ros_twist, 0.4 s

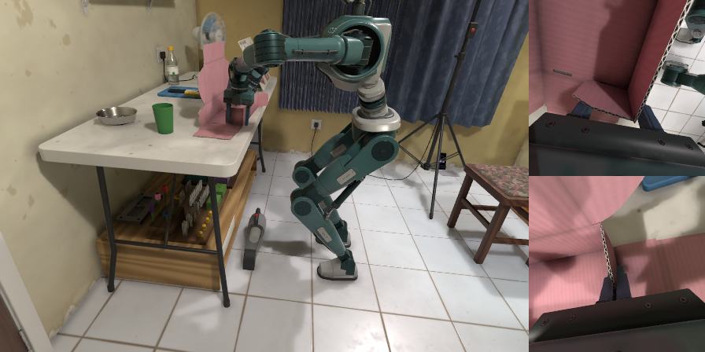R 516 -151 758, 55 0 -83, -2 -100 -1, 2. L 449 148 765, 5 0 -100, -100 3 -5, 62. Base. Camera 202 1324 1153, 10 -88 -47, -99 -13 4

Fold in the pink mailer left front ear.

right_twist: {linear: {x: 0.000, y: 0.000, z: 0.000}, angular: {x: 0.00, y: 0.00, z: 0.00}}
right_gripper: {position: 0.000}
left_twist: {linear: {x: -0.018, y: -0.071, z: 0.002}, angular: {x: 0.00, y: 0.02, z: 0.01}}
left_gripper: {position: 0.044}
cmd_vel: {linear: {x: 0.000, y: 0.000}, angular: {z: 0.000}}
